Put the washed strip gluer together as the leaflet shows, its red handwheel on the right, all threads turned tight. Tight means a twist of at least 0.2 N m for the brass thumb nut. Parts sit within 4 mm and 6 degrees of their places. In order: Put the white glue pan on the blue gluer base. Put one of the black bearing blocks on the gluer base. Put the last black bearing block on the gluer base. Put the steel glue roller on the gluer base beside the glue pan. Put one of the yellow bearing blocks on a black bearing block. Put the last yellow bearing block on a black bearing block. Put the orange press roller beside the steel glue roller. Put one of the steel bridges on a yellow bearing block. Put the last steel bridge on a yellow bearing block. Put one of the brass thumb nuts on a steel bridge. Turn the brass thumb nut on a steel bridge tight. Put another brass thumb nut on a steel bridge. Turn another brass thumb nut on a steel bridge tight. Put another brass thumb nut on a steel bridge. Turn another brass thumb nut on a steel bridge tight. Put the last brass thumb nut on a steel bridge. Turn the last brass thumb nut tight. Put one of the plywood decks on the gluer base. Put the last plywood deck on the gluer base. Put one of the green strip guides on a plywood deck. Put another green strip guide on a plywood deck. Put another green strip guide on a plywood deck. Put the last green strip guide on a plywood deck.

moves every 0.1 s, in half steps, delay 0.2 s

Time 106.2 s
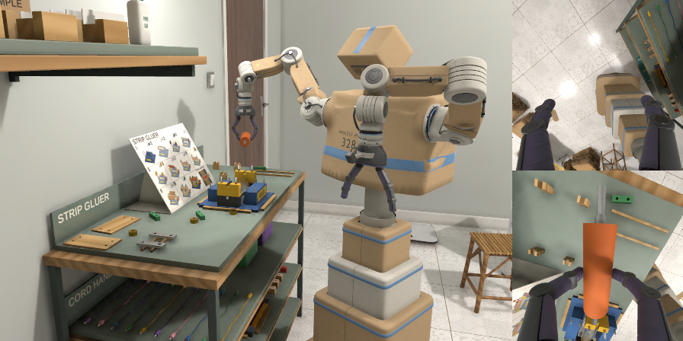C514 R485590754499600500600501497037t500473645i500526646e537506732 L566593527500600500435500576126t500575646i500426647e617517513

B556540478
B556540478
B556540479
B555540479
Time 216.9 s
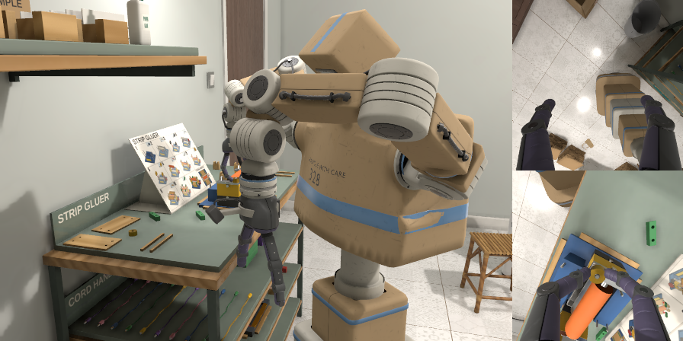C514 R479607644500600500401500484018t500482645i500517646e529516643 L498593428500600500457500590126t500575646i500426647e545517404

Rt500497500i500503500
Rt500497500i500503500
hold
hold
hold
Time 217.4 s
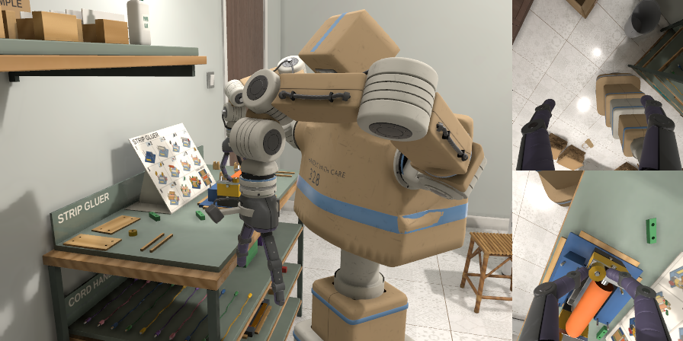C514 R479607645500600500401500484026t500478645i500520646e529516643 L498593428500600500457500590126t500575646i500426647e545517404

Ri500502500
Rt500499500
Ri500503500
Rt500498501
hold
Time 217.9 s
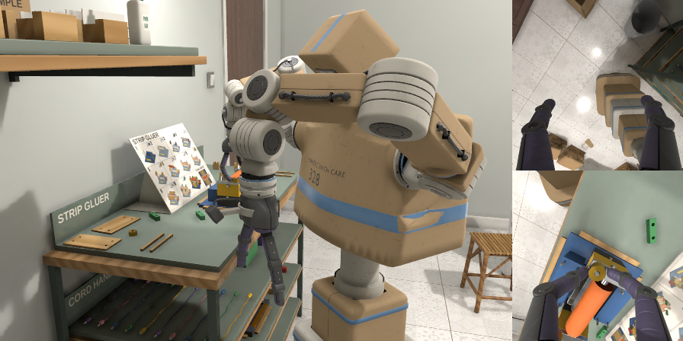C514 R479607645500600500401500484031t500476646i500523646e529515643 L498593428500600500457500590126t500575646i500426647e545517404

hold
R502472505500486500500
R502450516500472500500t500499500i500501500
R501454527500452500500
R500470535500438500500
R497482540500430500500
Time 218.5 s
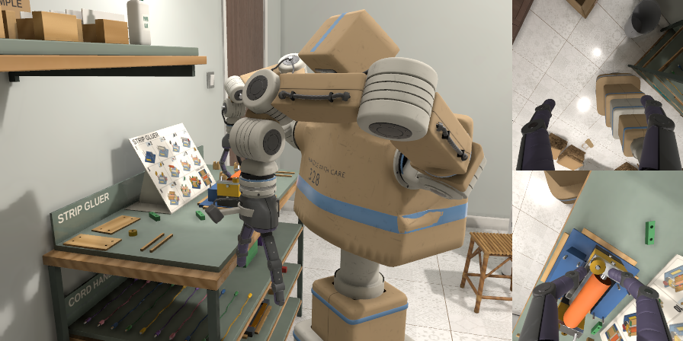C514 R478601647500600500404500471032t500475646i500524646e530512640 L498593428500600500457500590126t500575646i500426647e545517404

R498488543500426500500i500501500
R499490541500426500500
R500492539500428500500
R498492539502428501500
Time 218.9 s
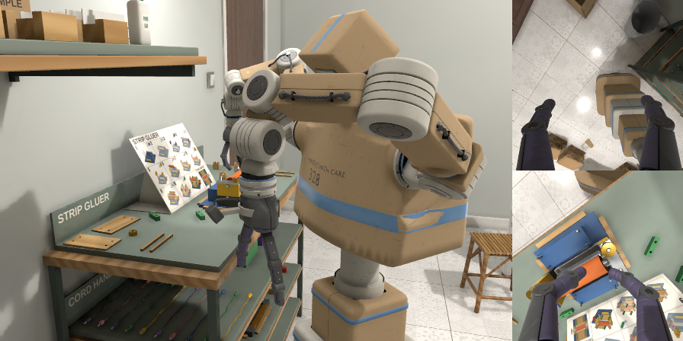C514 R478598656500600500431500428033t500475646i500525646e527509638 L498593428500600500457500590126t500575646i500426647e545517404

R498492539502428501500t500499500
R499490541500428500500
R499490541500426500500
R499490541502426501500
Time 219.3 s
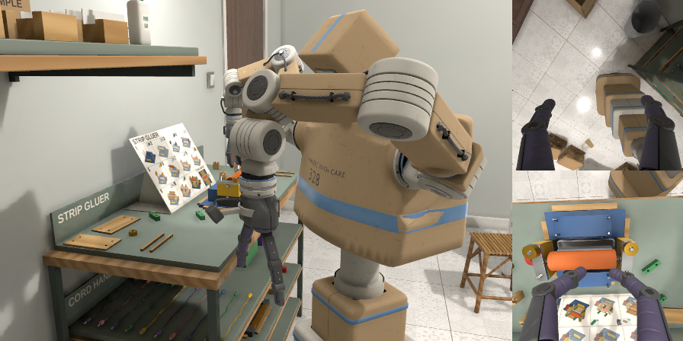C514 R477597664500600500476500403034t500474646i500525646e522507636 L498593428500600500457500590126t500575646i500426647e545517404

R500492539502428501500t500499500i500501500
R500492539502430501500
R497490540499428502500
R497490540499428502500
